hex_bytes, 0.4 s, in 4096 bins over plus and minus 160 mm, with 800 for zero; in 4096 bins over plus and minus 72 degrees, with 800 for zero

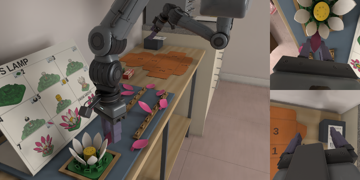R 113 379 1568, -48 79 39, 20 -33 92, 94. L -70 441 559, 3 100 2, -69 0 73, 30. Base. Camera 512, 0 46 89, 100 0 0

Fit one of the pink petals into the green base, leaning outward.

8008008008008008000008297EF825800800800B38800800800
